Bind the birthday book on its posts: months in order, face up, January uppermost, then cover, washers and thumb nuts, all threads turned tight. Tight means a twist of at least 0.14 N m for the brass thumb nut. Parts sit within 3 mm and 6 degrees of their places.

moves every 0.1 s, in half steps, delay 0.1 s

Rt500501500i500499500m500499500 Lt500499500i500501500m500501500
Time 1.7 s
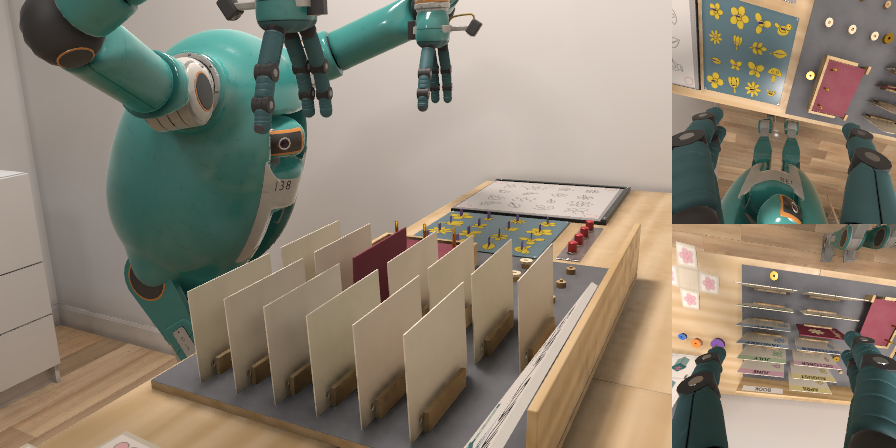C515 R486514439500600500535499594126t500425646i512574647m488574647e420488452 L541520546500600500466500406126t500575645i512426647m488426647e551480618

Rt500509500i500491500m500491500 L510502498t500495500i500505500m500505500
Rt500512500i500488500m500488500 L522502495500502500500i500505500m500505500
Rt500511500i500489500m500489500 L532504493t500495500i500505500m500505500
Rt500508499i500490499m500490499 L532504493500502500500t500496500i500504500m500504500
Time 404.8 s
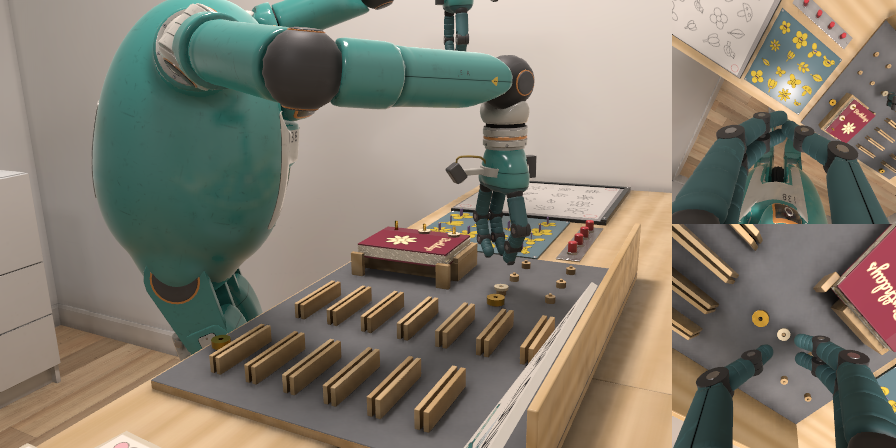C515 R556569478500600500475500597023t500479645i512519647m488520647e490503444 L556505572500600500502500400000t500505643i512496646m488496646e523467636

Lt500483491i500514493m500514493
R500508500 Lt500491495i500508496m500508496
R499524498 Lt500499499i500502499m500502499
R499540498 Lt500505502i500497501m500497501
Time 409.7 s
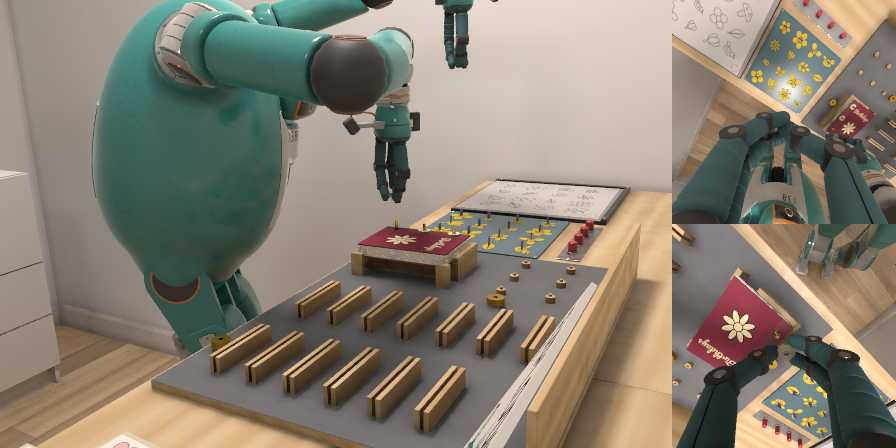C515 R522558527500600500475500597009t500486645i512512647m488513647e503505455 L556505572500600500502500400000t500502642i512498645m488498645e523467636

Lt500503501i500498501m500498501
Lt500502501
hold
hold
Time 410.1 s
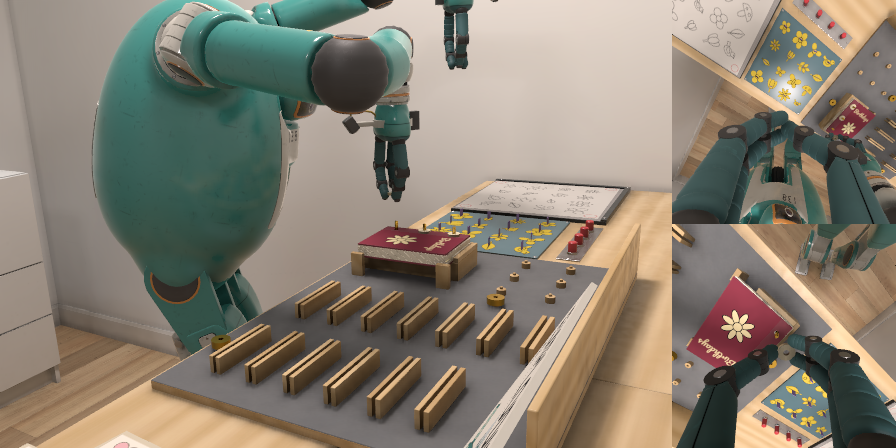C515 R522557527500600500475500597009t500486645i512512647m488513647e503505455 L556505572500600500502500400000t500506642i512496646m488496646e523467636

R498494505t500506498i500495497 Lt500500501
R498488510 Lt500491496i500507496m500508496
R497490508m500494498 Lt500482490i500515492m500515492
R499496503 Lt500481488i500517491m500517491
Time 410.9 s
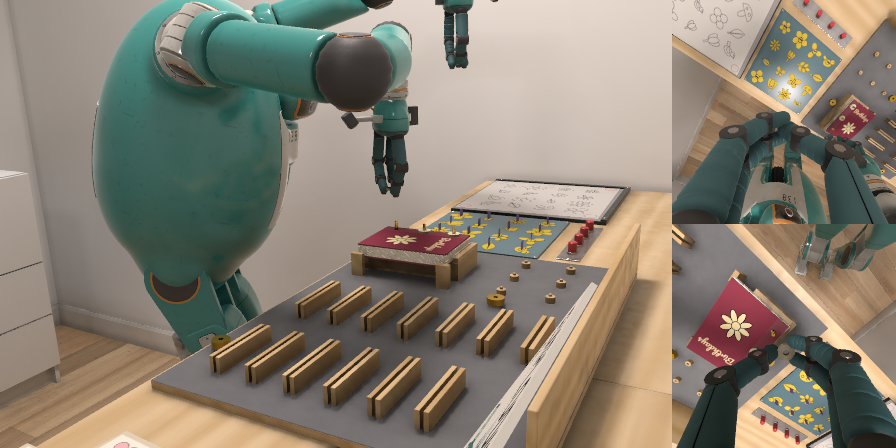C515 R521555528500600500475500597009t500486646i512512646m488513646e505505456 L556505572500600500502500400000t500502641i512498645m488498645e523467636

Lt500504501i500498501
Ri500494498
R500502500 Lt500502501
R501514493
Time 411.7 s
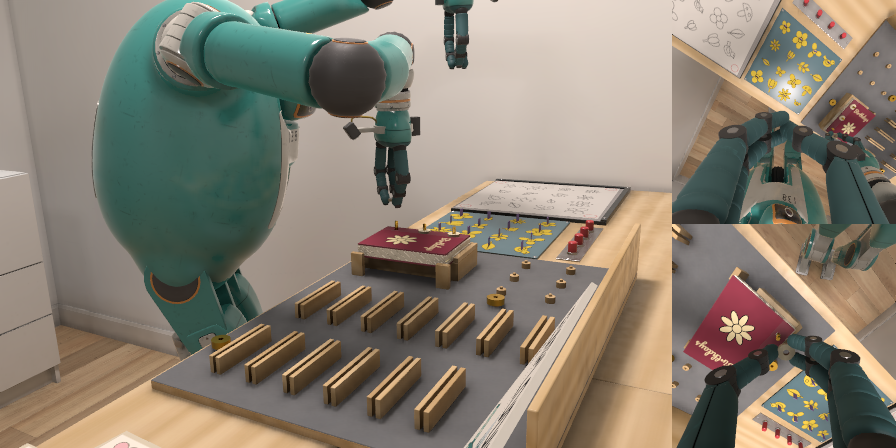C515 R522561526500600500475500597009t500486646i512512646m488513647e502507454 L556505572500600500502500400000t500503642i512498645m488498645e523467636

R500530496 Lt500493496i500507497m500507497
R500520500 Lt500499500i500501500m500502500
R500516500 Lt500505502i500497501m500497501
R500514500 Lm500497501
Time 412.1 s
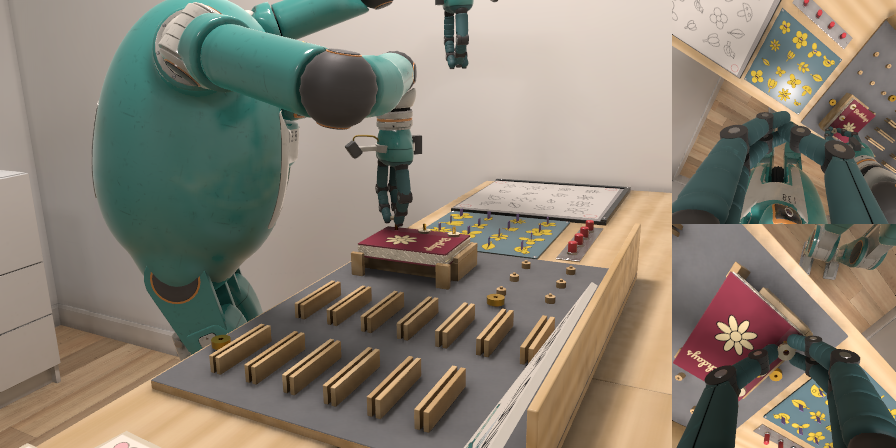C515 R522568524500600500475500597009t500486646i512512646m488513647e500510453 L556505572500600500502500400000t500502642i512498646m488498646e523467636

R500512500
hold
hold
hold
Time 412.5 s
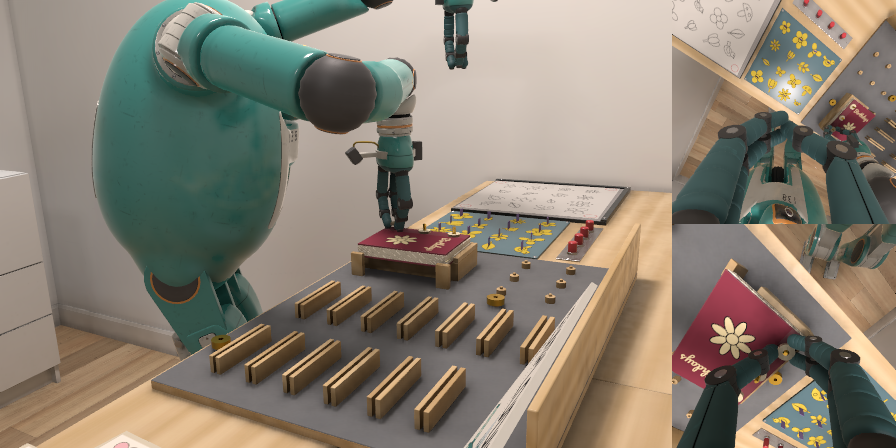C515 R522570524500600500475500597009t500486646i512512646m488513647e499511453 L556505572500600500502500400000t500505642i512496646m488496646e523467636

Rt500504499i500497499m500497499 Lm500501500
Rt500499500i500499500m500499500
Rt500498500i500502500m500502500
Rt500497500i500503500m500503500 Lt500500501
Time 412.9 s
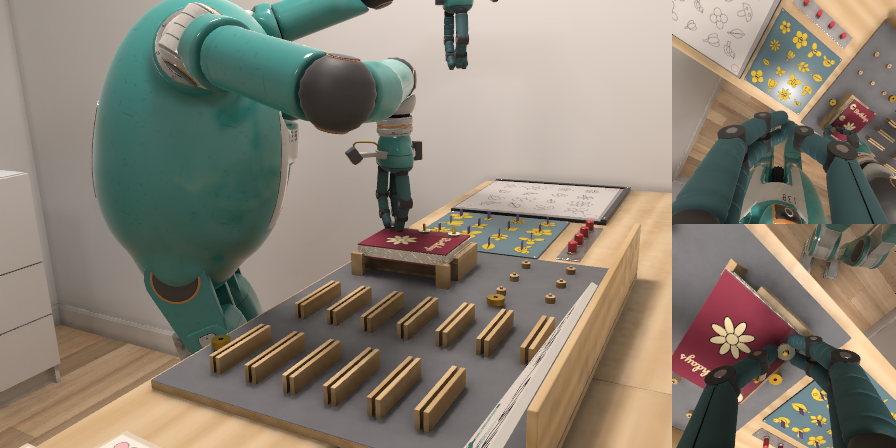C515 R522570524500600500475500597011t500485646i512512647m488513647e499511453 L556505572500600500502500400000t500506643i512496646m488496646e523467636

Rt500497500i500504500m500504500 Li500501500
Rt500494500i500507500m500507500
Rt500493500i500508500
Rt500493500i500507500m500503500
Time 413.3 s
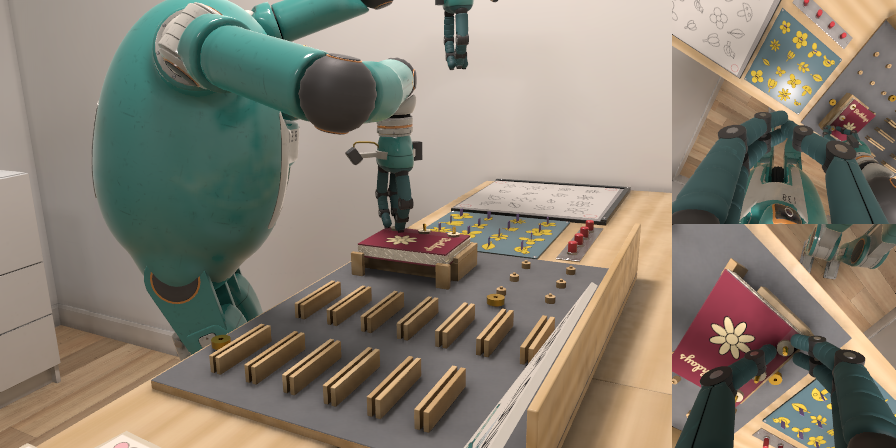C515 R522570524500600500475500597019t500482645i512517646m488518647e499511453 L556505572500600500502500400000t500505643i512496646m488496647e523467636

Ri500506500 Lt500499500m500501500
hold
R500494500t500497500i500505500m500502500 Lm500502499
R500480500i500504501 Li500502499m500502499
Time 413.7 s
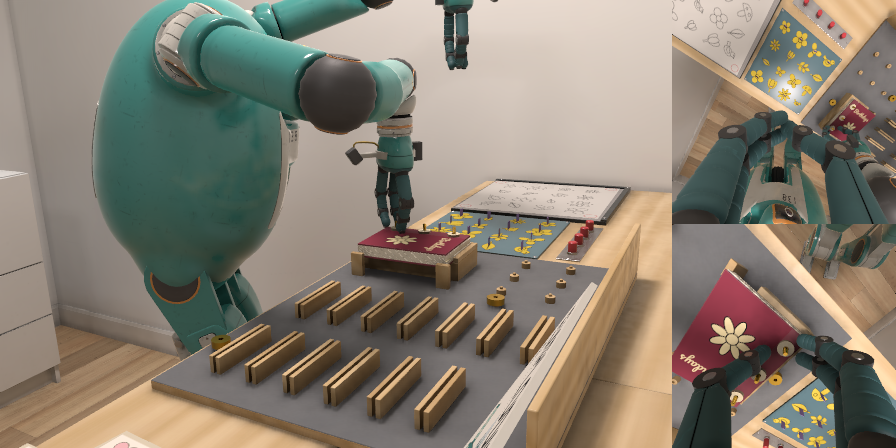C515 R522570524500600500475500597028t500477645i512522646m488520647e499511453 L556505572500600500502500400000t500505643i512496647m488496647e523467636

R504464500500494500500t500500501i500500501m500501500
R513452500500482500500t500502500i500497500
R536456501500468500500
R564478500500452500500i500498500 Lt500499500m500502499
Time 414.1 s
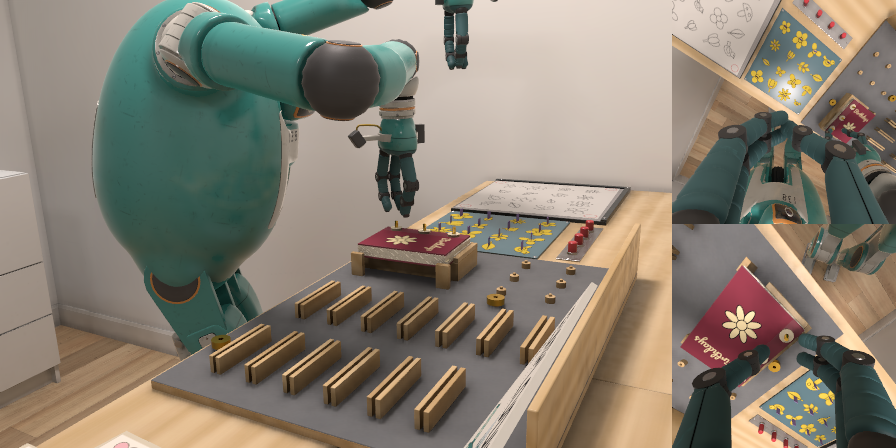C515 R526560524500600500462500593029t500476645i512523647m488522647e502506453 L556505572500600500502500400000t500505644i512496646m488496647e523467636

R580496502500444500500
R580504502500442500500
R563516501500452500500
R536538501500470500500
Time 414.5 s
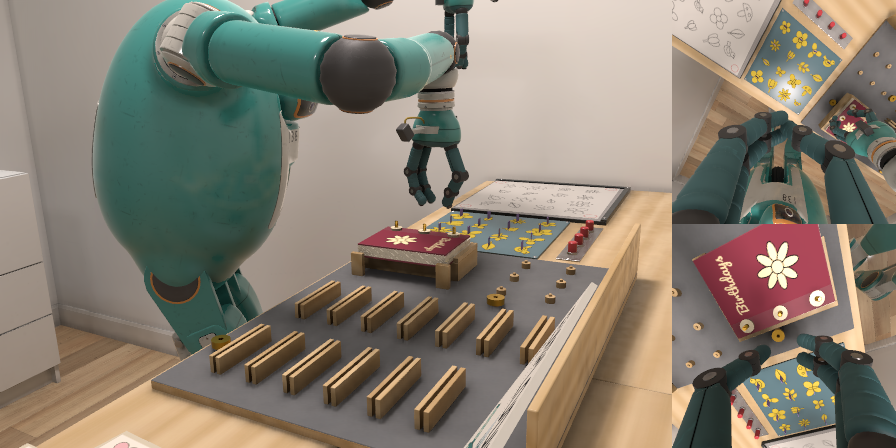C515 R541560524500600500431500573028t500477645i512522647m488522647e506506457 L557505572500600500502500400000t500505644i512496646m488496647e523467636

R518546500500484500500
R506538499 Li500503499
R500524500
hold
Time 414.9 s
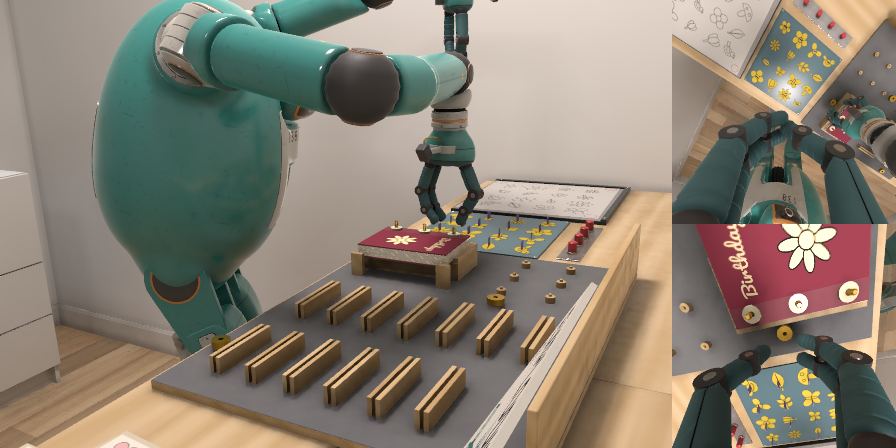C515 R545569524499600500424499565028t500477645i512522647m488522647e507510460 L556505572500600500502500400000t500505644i512497646m488496647e523467636

hold
R500500500
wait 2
R500518500
R500536500
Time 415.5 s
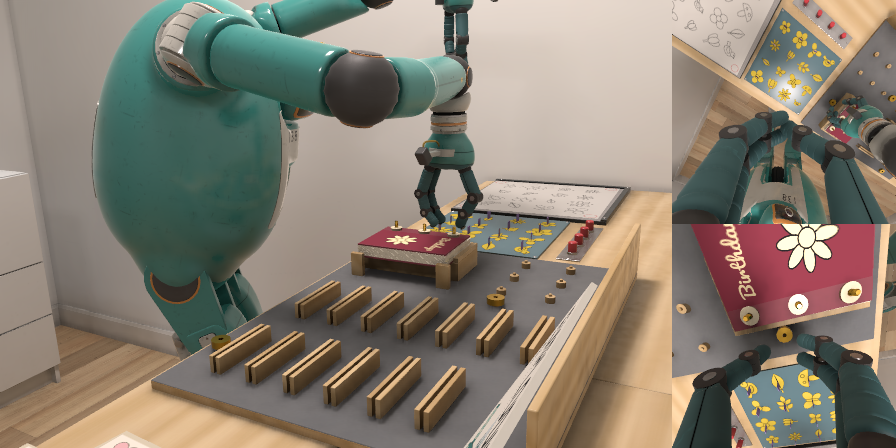C515 R545570524500600500424500565028t500477645i512522647m488522647e507510460 L556505572500600500502500400000t500505644i512497646m488496647e523467636

R499548498
R501550497
R500544500
R500530500t500504500i500495500m500496500 Lt500498500
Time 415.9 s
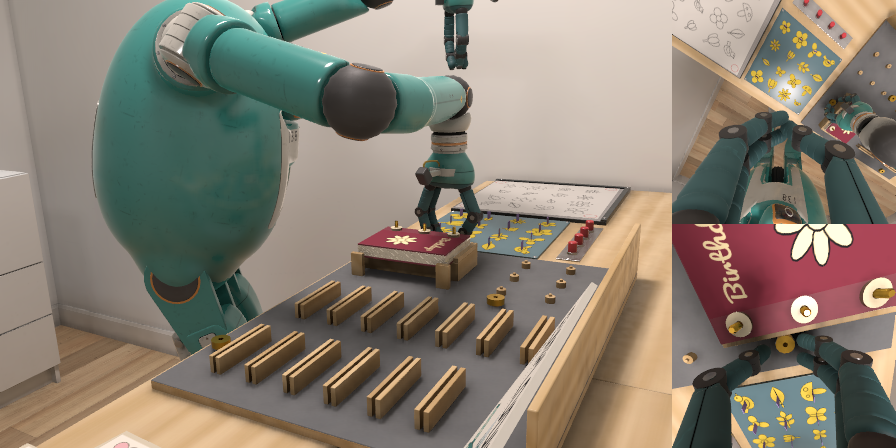C515 R545579524499600500424500565028t500477645i512522647m488522647e506515460 L556505572500600500502500400000t500505644i512497646m488496647e523467636

R500514500m500495500
Rt500504500i500495500m500495500
Rt500505500i500494500m500495500
Ri500494500m500494500 Li500502499
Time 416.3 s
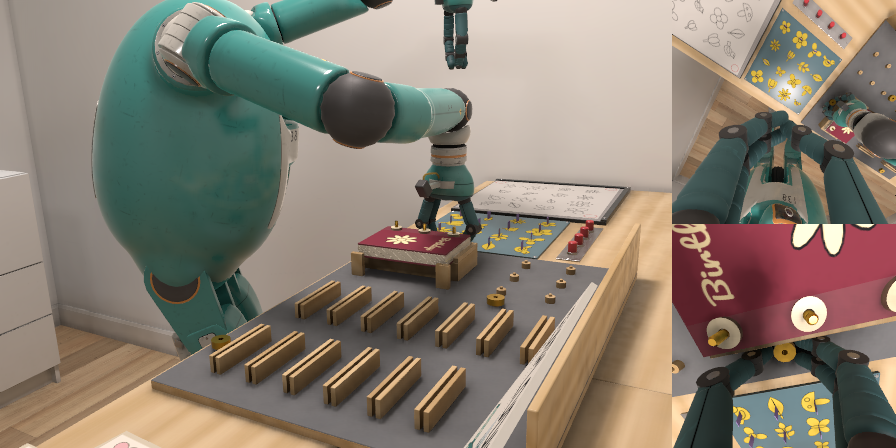C515 R545583524499600500424499565022t500480645i512519647m488519647e506517461 L556505572500600500502500400000t500504644i512497647m488496647e523467636

R501504497499500498500t500502500i500494499 Lt500499499
Rt500499500i500493499m500499499
R503506496t500502499i500498499m500497499
Rt500506498i500497499m500494498 Lt500499500m500503499
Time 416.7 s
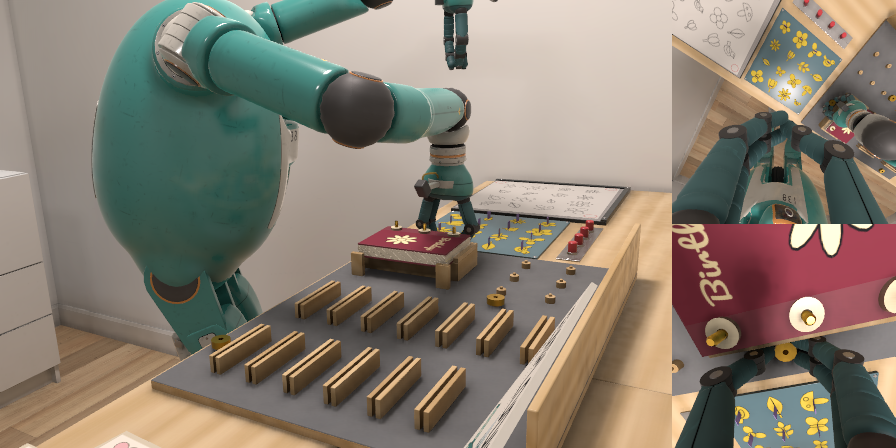C515 R544583524500600501424500565018t500481646i512516647m488518647e505517460 L556505572500600500502500400000t500504644i512496647m488496647e523467636

Rt500510497i500495498m500492498
R503502496t500510497i500494498m500490498
R503490496
R504474498i500493498m500490497 Lm500502499
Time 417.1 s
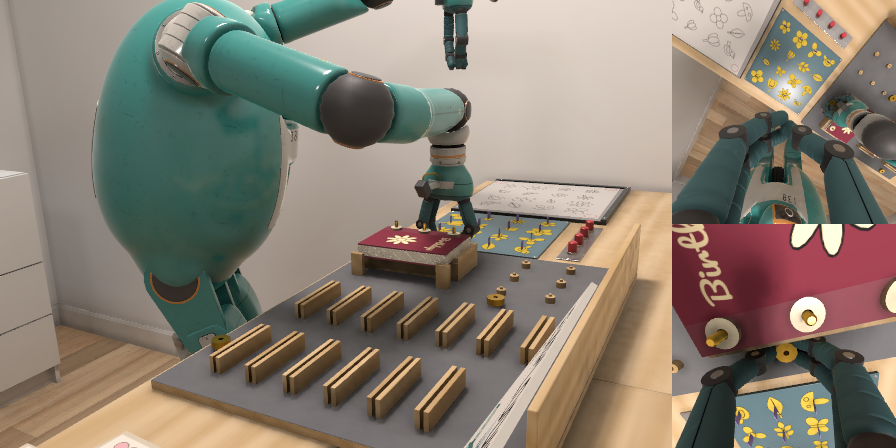C515 R544583524500600501424500565016t500484645i512515647m488518647e505517460 L556505572500600500502500400000t500505644i512496647m488497647e523467636

R501450502t500508497
R500432500i500494498
R500416500
R499408498500496500500
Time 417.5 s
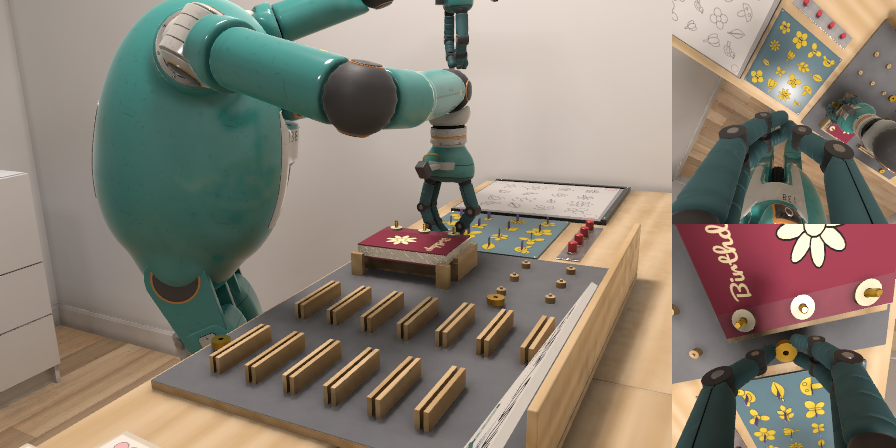C515 R545573524500600500424500565015t500484645i512515647m488517647e506512460 L556505572500600500502500400000t500505644i512496647m488497647e523467636

R498424487498470501500
R497448475499440503500
R494474469501424502500
R493492468501416502500
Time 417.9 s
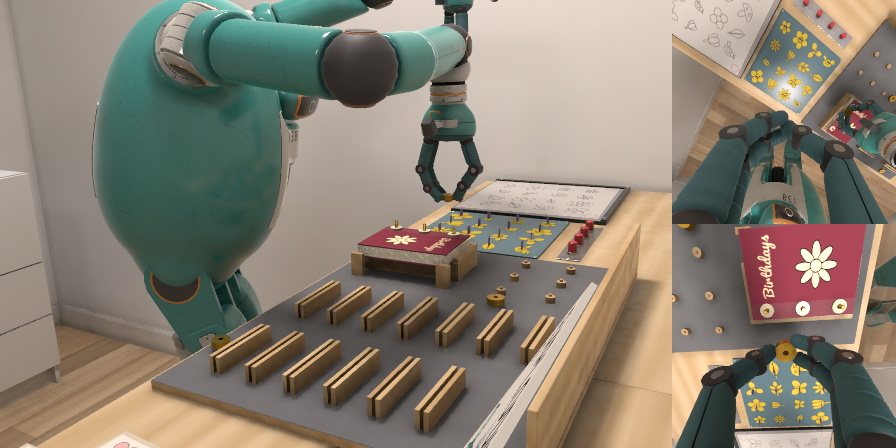C515 R544556520500600500408500539015t500484645i512515647m488517647e505502456 L556505572500600500502500400000t500505644i512496647m488496647e523467636

R494500465501412502500
R495500467500414500500
R495502471500422500500
R495504476498434501500
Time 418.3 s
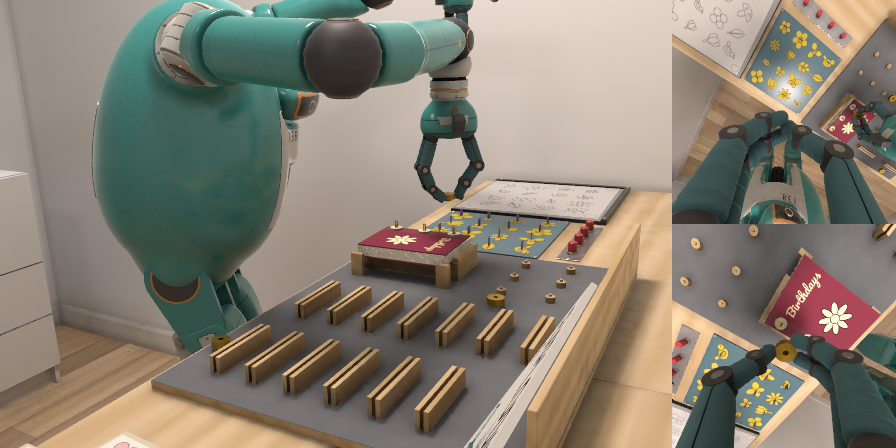C515 R543555514500600500401500483015t500484645i512515647m488517647e501500452 L556505572500600500502500400000t500505644i512496647m488496647e523467636

R496510482498456501500
R498516490501476502500
R501512497501488502500
R502504499500496500500
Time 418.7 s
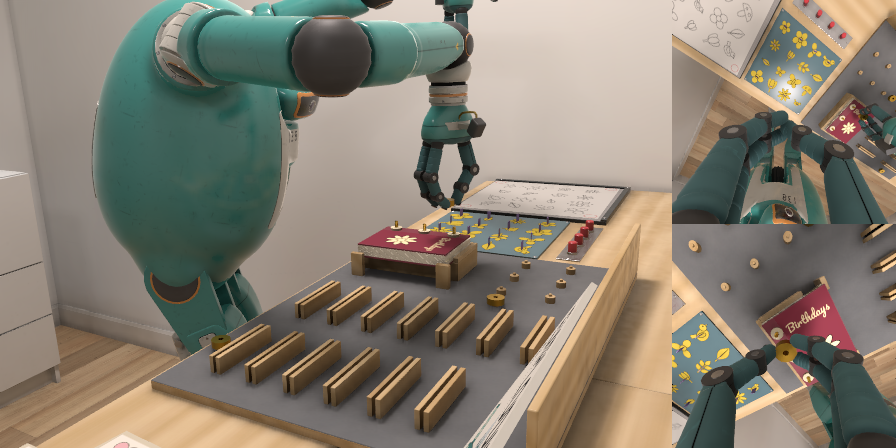C515 R542557510500600500413500450015t500484645i512515647m488517647e498500450 L556505572500600500502500400000t500505644i512496647m488496647e523467636

R500500500
hold
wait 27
Ri500496499
hold
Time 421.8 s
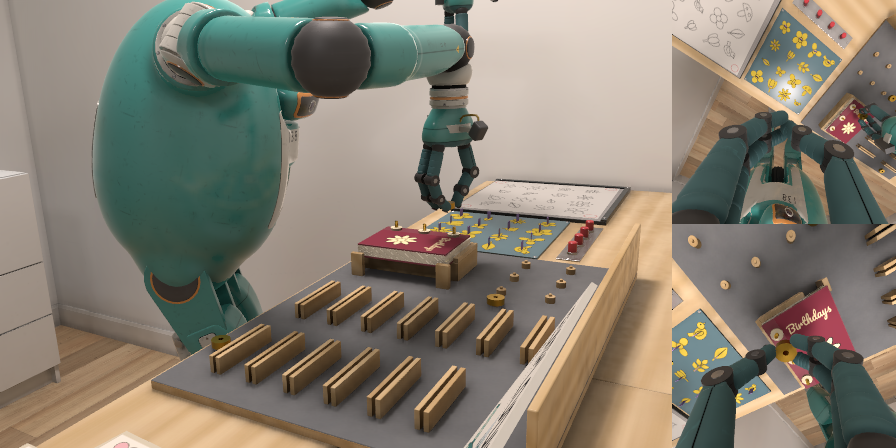C515 R542558510500600500414500448015t500484645i512515647m488517647e498500450 L556505572500600500502500400000t500505644i512496647m488496647e523467636

hold
hold
hold
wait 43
R509510505499500503500
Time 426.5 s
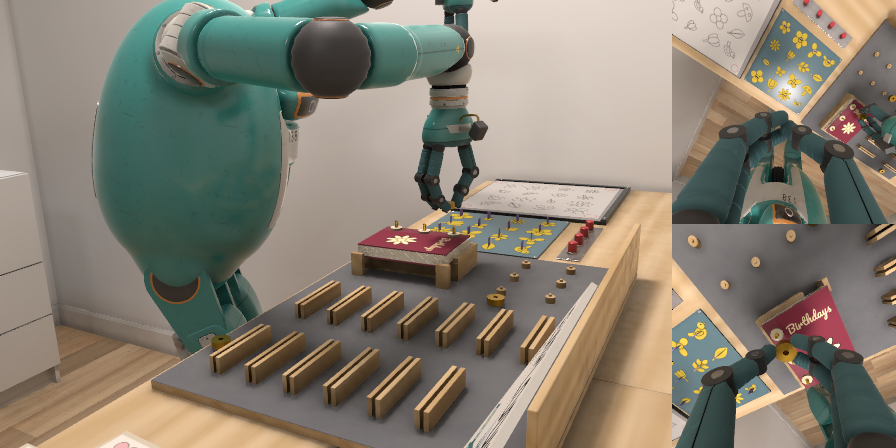C515 R542558510500600500414500448016t500484645i512515647m488517647e498500450 L556505572500600500502500400000t500505644i512496647m488496647e523467636

R518520509498500505500
R517528507
R511528504
R503524501500500500500
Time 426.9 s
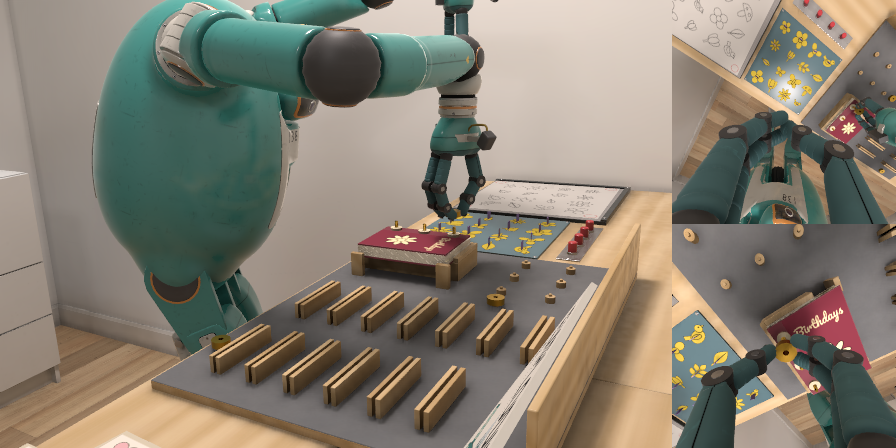C515 R545563511497600499414497448016t500484645i512515647m488517647e501503452 L557506572500600500502500400000t500505644i512496647m488496647e523467636

R500518500
R500516500
R500514500e503500501
R500508500e502496499
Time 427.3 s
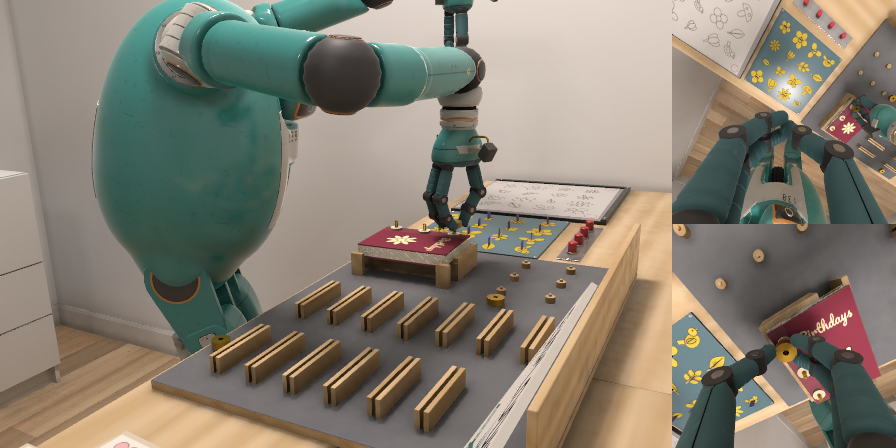C515 R545567511497600499414497448016t500484645i512515647m488517647e501505453 L556505572500600500502500400000t500505644i512496647m488496647e523467636

hold
hold
hold
hold
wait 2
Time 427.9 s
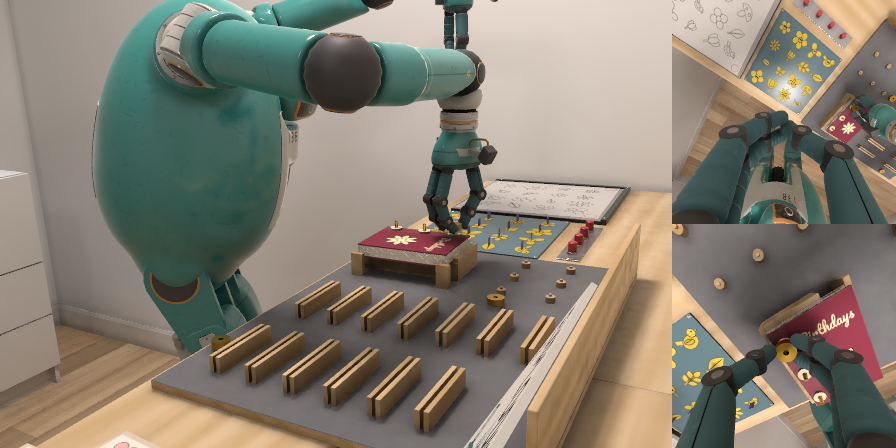C515 R546567511497600499414497448016t500484645i512515647m488517647e501505453 L556505572500600500502500400000t500505644i512496647m488496647e523467636

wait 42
R500500500500548500500t500510496i500494498m500489496
R501500497500596500500t500513494i500492497m500487495
R501500497500612500500
R501500497499616498500
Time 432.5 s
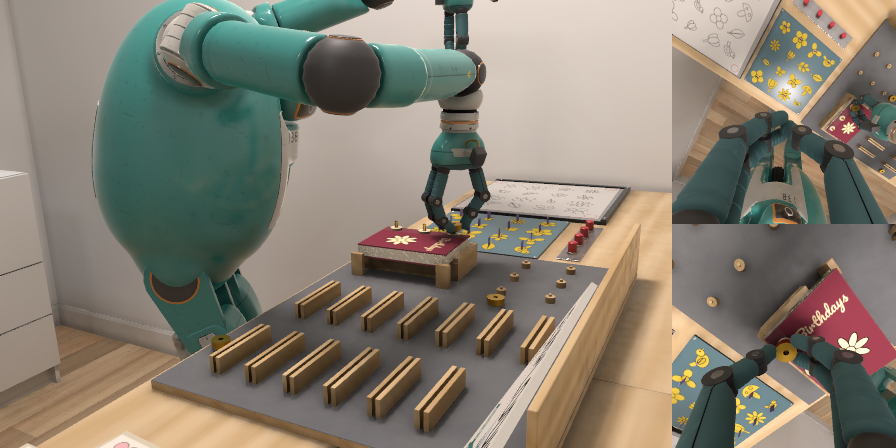C515 R546567511497600500402497481015t500484645i512515647m488517647e501506452 L556505572500600500502500400000t500505644i512496647m488496647e523467636

R501500497499616498500t500512495
R501500497499614498500
R499500498500614500500
R499500498499614498500e490498494
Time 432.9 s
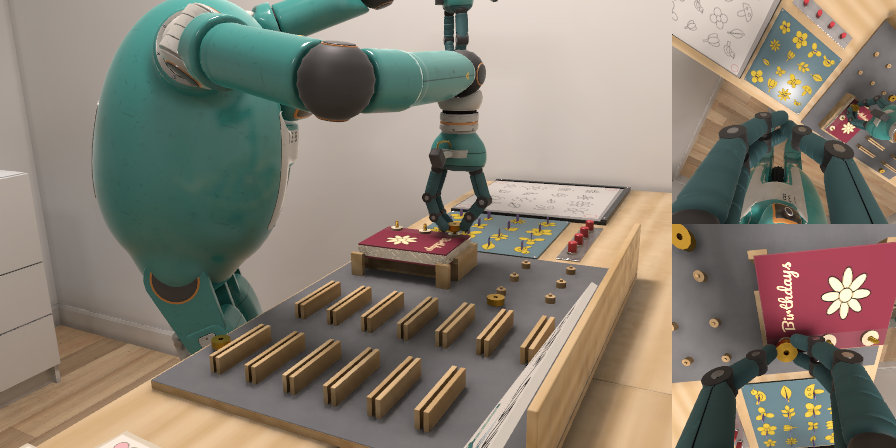C515 R545568510498600502422497563014t500485645i512515647m488517647e499507451 L556505572500600500502500400000t500505644i512496647m488496647e523467636

R499500498499614498500
R497500499499614498500
R497500499500614500500
R497500499500614500500
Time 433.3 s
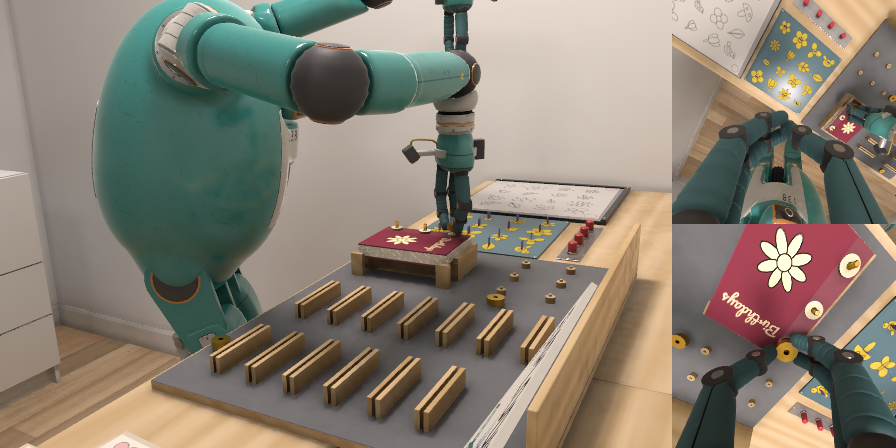C515 R545568510501600503498497600014t500485645i512515647m488517647e497508450 L556505572500600500502500400000t500505644i512496647m488496647e523467636

R497500499499616498500
R498500501499614498500
R498500501499614498500
R498500501499616498500
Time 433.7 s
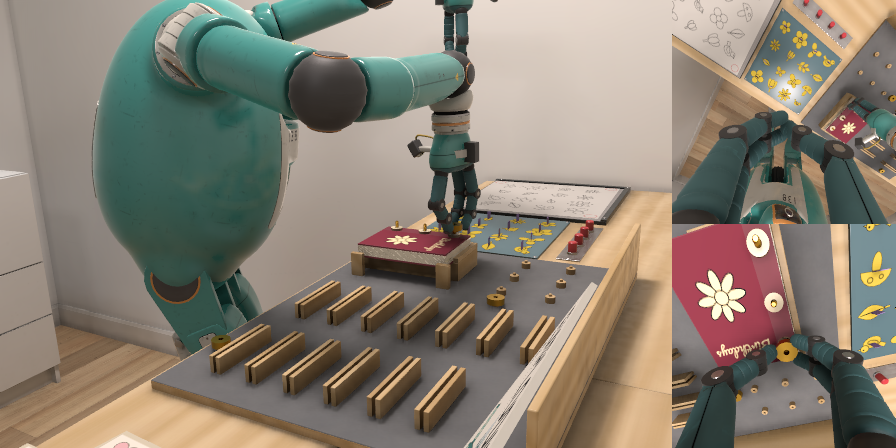C515 R544568510503600501581497558014t500485645i512515647m488517647e497511451 L556505572500600500502500400000t500505644i512496647m488496647e523467636

R500500500500614500500e505508506
R501500502500614500500
R501500502500614500500
R501500502499616498500
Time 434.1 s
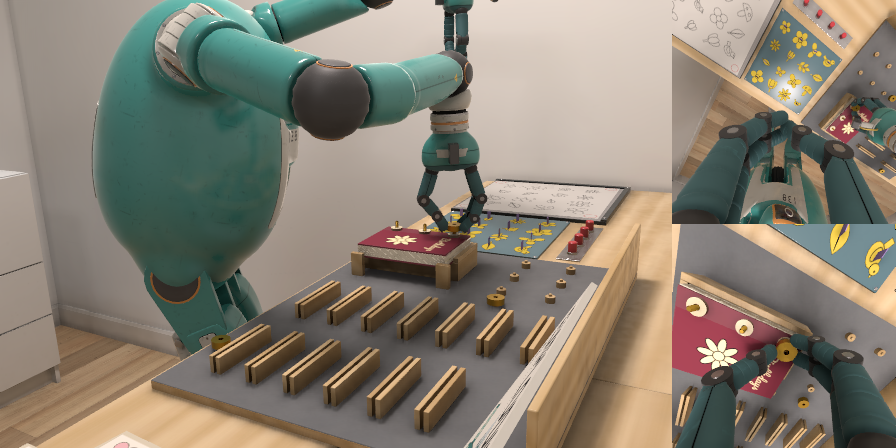C515 R544568511503600499599497486014t500485645i512515647m488516647e498513452 L556505572500600500502500400000t500505644i512496647m488496647e523467636

R501498502499614498500
R501500502500614500500
R503500501500616500500
R503500501500614500500e506512508
